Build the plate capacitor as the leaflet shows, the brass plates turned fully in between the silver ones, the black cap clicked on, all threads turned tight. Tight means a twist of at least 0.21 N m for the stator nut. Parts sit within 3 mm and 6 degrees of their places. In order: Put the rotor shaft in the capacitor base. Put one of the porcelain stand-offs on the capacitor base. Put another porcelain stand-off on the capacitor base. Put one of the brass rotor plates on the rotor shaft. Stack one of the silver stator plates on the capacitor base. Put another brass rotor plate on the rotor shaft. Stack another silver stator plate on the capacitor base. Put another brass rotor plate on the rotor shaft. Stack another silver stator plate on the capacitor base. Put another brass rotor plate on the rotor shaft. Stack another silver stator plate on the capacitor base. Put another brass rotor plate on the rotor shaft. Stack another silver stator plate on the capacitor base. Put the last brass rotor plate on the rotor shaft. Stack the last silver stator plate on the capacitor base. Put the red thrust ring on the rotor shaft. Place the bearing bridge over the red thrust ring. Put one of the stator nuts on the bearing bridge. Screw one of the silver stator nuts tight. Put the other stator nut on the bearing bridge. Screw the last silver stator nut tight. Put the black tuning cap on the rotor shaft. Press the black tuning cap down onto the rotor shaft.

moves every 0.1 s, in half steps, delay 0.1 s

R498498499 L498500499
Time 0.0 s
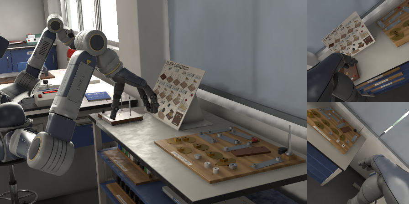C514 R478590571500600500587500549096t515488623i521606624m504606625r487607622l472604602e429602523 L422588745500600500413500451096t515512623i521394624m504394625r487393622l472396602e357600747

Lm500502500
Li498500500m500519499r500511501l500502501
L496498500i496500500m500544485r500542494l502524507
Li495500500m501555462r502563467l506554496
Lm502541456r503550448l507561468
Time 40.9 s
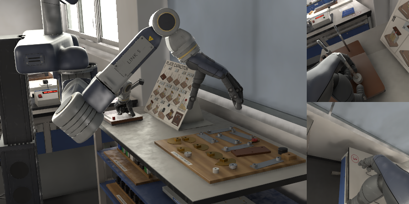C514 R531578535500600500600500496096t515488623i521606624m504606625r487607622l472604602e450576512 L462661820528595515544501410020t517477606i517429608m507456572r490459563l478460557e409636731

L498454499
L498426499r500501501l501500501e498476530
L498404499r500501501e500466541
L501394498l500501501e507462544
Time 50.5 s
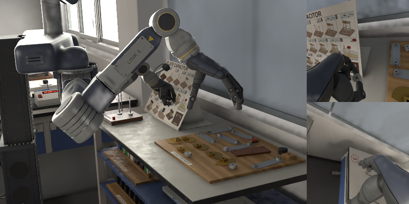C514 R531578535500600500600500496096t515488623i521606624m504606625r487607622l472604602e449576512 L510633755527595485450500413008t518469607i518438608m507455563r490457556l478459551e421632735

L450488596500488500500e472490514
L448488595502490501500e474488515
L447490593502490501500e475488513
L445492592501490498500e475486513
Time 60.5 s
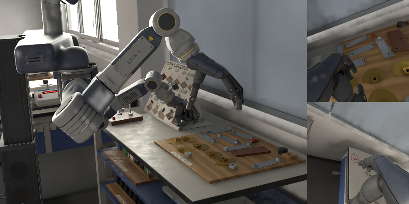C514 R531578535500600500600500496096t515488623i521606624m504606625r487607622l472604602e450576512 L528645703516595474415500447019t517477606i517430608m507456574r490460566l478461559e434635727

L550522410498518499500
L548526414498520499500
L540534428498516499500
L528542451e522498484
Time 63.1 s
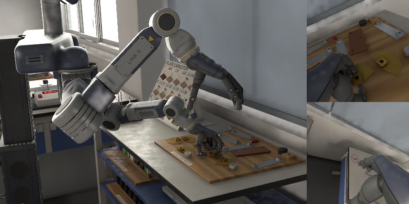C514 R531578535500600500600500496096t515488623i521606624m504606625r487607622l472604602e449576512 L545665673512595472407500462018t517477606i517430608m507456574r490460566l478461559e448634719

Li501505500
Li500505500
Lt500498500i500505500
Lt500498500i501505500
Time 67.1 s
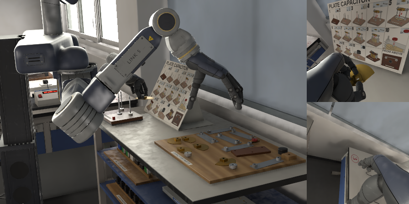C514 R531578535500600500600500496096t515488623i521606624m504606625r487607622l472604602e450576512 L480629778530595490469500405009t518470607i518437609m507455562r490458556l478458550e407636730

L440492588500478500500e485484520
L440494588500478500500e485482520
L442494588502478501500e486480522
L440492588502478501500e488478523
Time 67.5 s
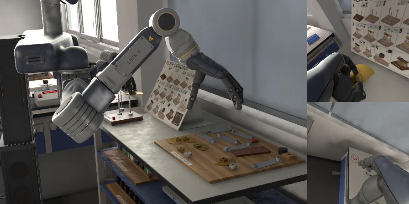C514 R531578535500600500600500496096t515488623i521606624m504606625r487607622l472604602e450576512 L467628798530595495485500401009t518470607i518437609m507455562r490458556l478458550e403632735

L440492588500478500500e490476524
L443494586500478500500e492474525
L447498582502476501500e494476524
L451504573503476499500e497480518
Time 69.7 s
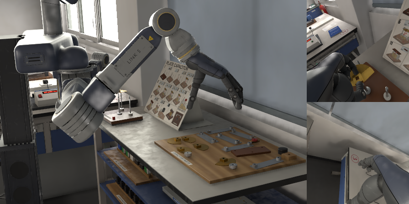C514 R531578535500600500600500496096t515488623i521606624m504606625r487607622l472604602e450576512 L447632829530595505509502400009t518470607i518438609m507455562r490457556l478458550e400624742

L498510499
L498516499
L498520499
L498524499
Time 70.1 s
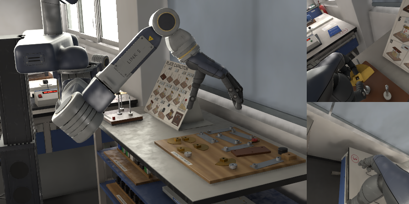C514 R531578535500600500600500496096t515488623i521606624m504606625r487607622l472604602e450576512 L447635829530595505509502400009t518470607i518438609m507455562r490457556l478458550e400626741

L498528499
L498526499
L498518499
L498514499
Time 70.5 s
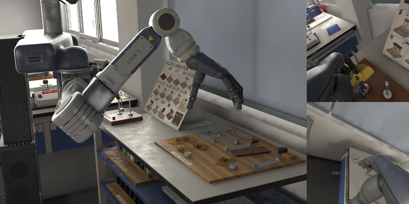C514 R531578535500600500600500496096t515488623i521606624m504606625r487607622l472604602e450576512 L447641829530595505509502400009t518470607i518438609m507455562r490457556l478458550e400628738

L498512499
L498506499
hold
hold
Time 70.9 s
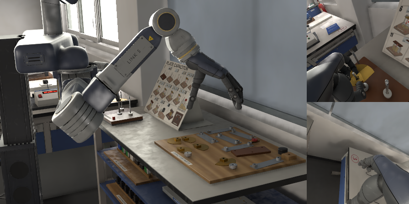C514 R531578535500600500600500496096t515488623i521606624m504606625r487607622l472604602e450576512 L447643829530595505509502400009t518470607i518438609m507455562r490457556l478458550e401629737

L498514499
L498528499
L499540497e497512486
L499544497e496512485
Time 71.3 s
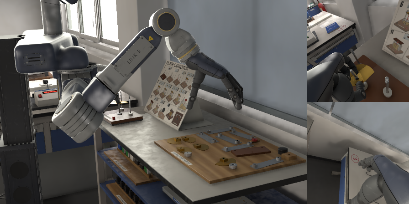C514 R531578535500600500600500496096t515488623i521606624m504606625r487607622l472604602e450576512 L447648829530595505509502400009t518470607i518438609m507455562r490457556l478458550e401630736

L498544499
L498540499
L498530499
L498522499
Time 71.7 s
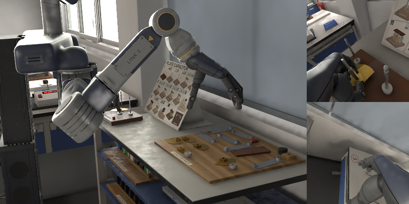C514 R531578535500600500600500496096t515488623i521606624m504606625r487607622l472604602e450576512 L447657829530595505509502400009t518470607i518438609m507455562r490457556l478458550e401633733

L498510499
hold
hold
Lt500497498i500505498
Lt499500500i500501500
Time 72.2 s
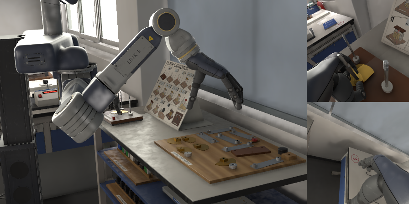C514 R531578535500600500600500496096t515488623i521606624m504606625r487607622l472604602e450576512 L447659829530595505509502400009t518470607i518438609m507455562r490457556l478458550e401634732

Lt500502500i500499500
Lt500503500i500497500
Lt500504500i500496499
Lt499505500i499493499m500501503r500501502l500501501
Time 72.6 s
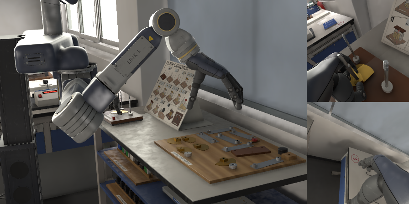C514 R531578535500600500600500496096t515488623i521606624m504606625r487607622l472604602e450576512 L447659829530595505509502400011t518472607i518436609m507455562r490457556l478458550e401634732

L498498499t499503500i499495500m500501507r500500504l501502505
Li499498500m500502507r500501503l500502504
Lm499500506r500502506l500502506
L498498499m499500505l500501504
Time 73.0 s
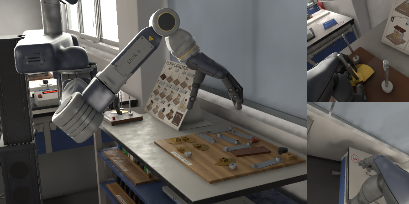C514 R531578535500600500600500496096t515488623i521606624m504606625r487607622l472604602e450576512 L447659829530595505509502400018t517476607i517430608m507457569r490458559l479460554e401634732

L498482499r500500503l501501504
L498456499r500500502
L498428499m500500501r500500502
L498406499e492470534
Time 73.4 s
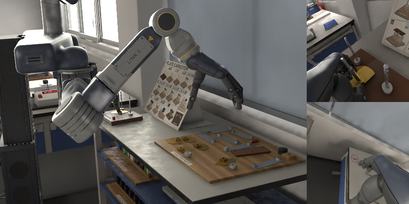C514 R531578535500600500600500496096t515488623i521606624m504606625r487607622l472604602e450576512 L447655829530595505509502400018t517476607i517430608m506457573r490459564l479461559e401633733

L502396494e491464540
L508400486r500500501e498466536
L524422465500504500500e504480521
L545454437500510500500e506502501
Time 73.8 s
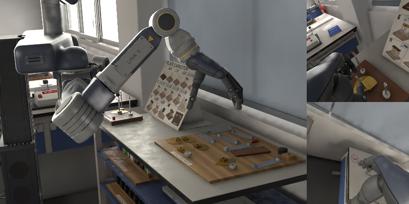C514 R531578535500600500600500496096t515488623i521606624m504606625r487607622l472604602e450576512 L448634828530595505510503400018t517476607i517430608m506457574r490460566l479461559e400626741

L557482418498516499500e509518484
L560498412498516499500e514524478
L560504412498514499500e515524476
L561506413498514499500e516522479
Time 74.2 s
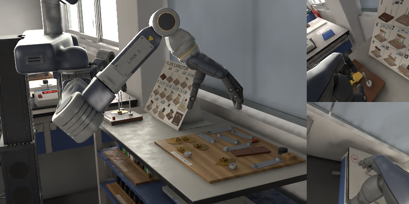C514 R531578535500600500600500496096t515488623i521606624m504606625r487607622l472604602e450576512 L460628811530595503500503400018t517476607i517430608m506457574r490460566l479461559e402629738

L561506415500514500500
L559506414500514500500
L560504412498514499500
L560504412497516501500e520510489
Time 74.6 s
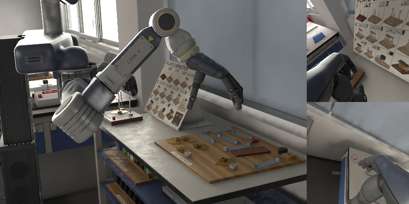C514 R531578535500600500600500496096t515488623i521606624m504606625r487607622l472604602e450576512 L473629792531595500490503401018t517476607i517430608m506457574r490460566l479461559e406634733

L561506415497516501500e520508493
L561508415498514499500e523508492
L559508414498514499500
L559506414500514500500
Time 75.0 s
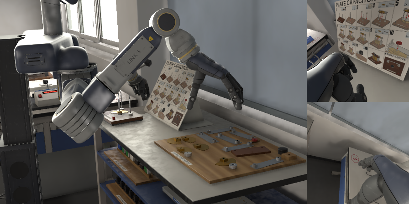C514 R531578535500600500600500496096t515488623i521606624m504606625r487607622l472604602e450576512 L487631773530595495479502402018t517476607i517430608m506457574r490460566l479461559e411636731

L559506414500514500500
L559506414498514499500e534498502
L561506415498514499500e537494505
L561508415500514500500e542494503
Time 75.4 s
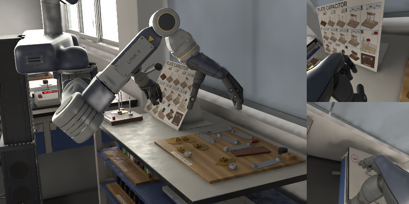C514 R531578535500600500600500496096t515488623i521606624m504606625r487607622l472604602e450576512 L500632753529595492469501405018t517476607i517430608m506457574r490460566l479461559e418637729

L559510414500514500500e546494500
L558510416498512499500e550492500
L561510415498514499500e553490499
L561510415500514500500e556488496
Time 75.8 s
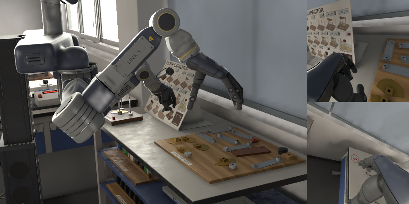C514 R531578535500600500600500496096t515488623i521606624m504606625r487607622l472604602e450576512 L513634734528595489460501409018t517476607i517430608m506457574r490460566l479461559e428635730

L559510414500514500500e557486494
L558510416498514499500e557484490
L558512416498514499500e557484485
L559512414499514497500e558484482
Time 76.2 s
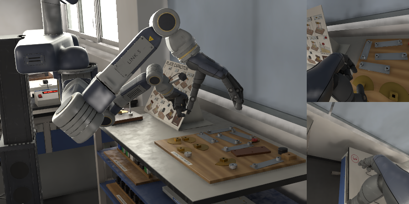C514 R531578535500600500600500496096t515488623i521606624m504606625r487607622l472604602e449576512 L527637715526595486450501413018t517476607i517430608m506457574r490460566l479461559e441632728

L559514414499514497500e560482478
L558514416498514499500
L558514416500514500500
L558514416500514500500
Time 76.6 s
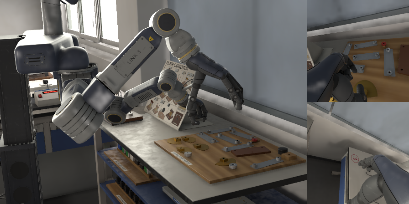C514 R531578535500600500600500496096t515488623i521606624m504606625r487607622l472604602e449576512 L540640696525595482441500419018t517476607i517430608m506457574r490460566l479461559e454628723

L558516416499514497500e553474462
L559516419499514497500e552470459
L559516419498512499500e551470452
L558516416498512499500e550468445
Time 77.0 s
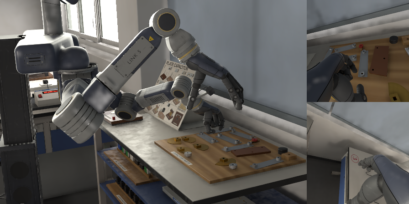C514 R531578535500600500600500496096t515488623i521606624m504606625r487607622l472604602e449576512 L554644676523595480433500426018t517476607i517430608m506457574r490460566l479461559e466622714

L558516416501514498500e547466442
L557514418501514498500
L557518418498516499500
L556524420498516499500
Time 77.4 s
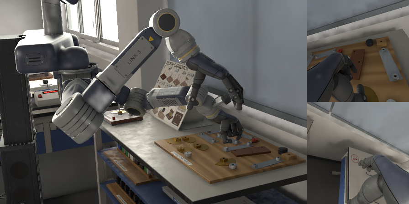C514 R531578534500600500600500496096t515488623i521606624m504606625r487607622l472604602e449576512 L567648657520595478426500433018t517476607i517430608m506457574r490460566l479461559e477615701

L547532436499512497500
L532540457499506497500
L516534479
L504516495
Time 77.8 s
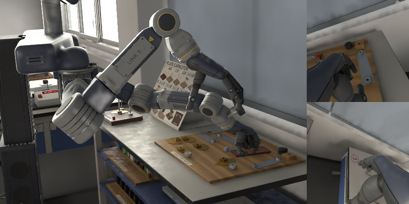C514 R531578534500600500600500496096t515488623i521606624m504606625r487607622l472604602e449576512 L577655642518595475420500440018t517476607i517430608m506457574r490460566l479461559e482608686

hold
hold
hold
hold
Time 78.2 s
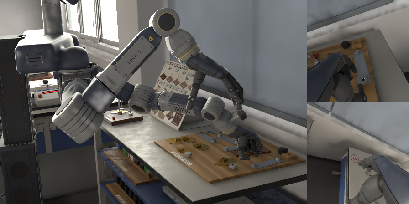C514 R531578535500600500600500496096t515488623i521606624m504606625r487607622l472604602e449576512 L578657641519595475420500440018t517476607i517430608m506457574r490460566l479461559e482608684

hold
L496498505
hold
hold
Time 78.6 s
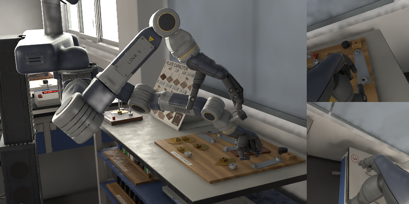C514 R531578534500600500600500496096t515488623i521606624m504606625r487607622l472604602e449576512 L578657641519595475420500440018t517476607i517430608m506457574r490460566l479461559e481608684

hold
hold
L503512493
L511526485
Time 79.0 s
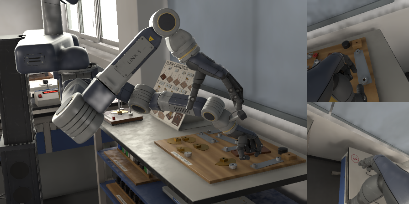C514 R531578535500600500600500496096t515488623i521606624m504606625r487607622l472604602e449576512 L578658642519595475420500440018t517476607i517430608m506457574r490460566l479461559e481608684

L507532488
L502528494
L497518501
hold
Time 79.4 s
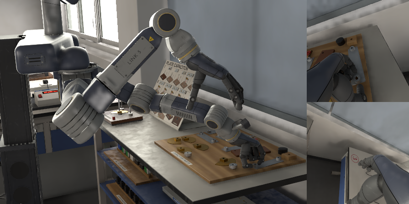C514 R531578534500600500600500496096t515488623i521606624m504606625r487607622l472604602e449576512 L580664639519595475420500440018t517476607i517430608m506457574r490460566l479461559e482606677

hold
hold
Lt500496500i501505500
Lt500495500
Li501505500
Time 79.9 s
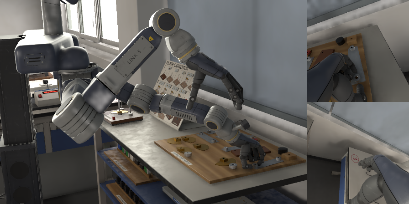C514 R531578535500600500600500496096t515488623i521606624m504606625r487607622l472604602e449576512 L580665639519595475420500440016t517476607i517431608m506457574r490460566l479461559e481607677

Lt500497500i500505500
L497498501i500505500
Lt500498500i500505500
Lt500497500i501505500
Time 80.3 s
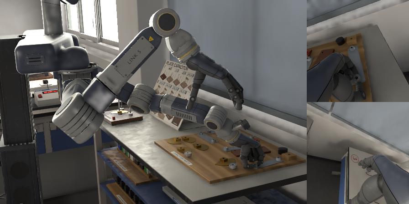C514 R531578535500600500600500496096t515488623i521606624m504606625r487607622l472604602e449576512 L580665639519595475420500439008t517470607i518438608m506457574r490460566l479461559e481606677

Lt500496499i500501499
Lt500499498i500503498r500500499
Lt501496497i501506496m500500498r500500497l500499498
Lm500500497l501500497
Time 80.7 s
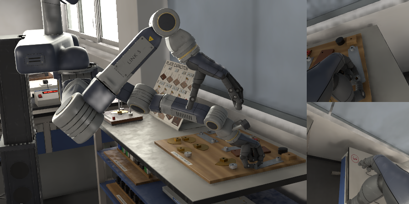C514 R531578535500600500600500496096t515488623i521606624m504606625r487607622l472604602e449576512 L580665639519595475420500440006t517469607i518439608m506457574r490460566l479461559e481606677

Lt501498499i501504499m500500497r500500497l501500497
Lm500500497r500500497l501500498
Lt500498498m500500497r500500497l500500498
Lt499498498i500504498m500500497r500500497l500500498
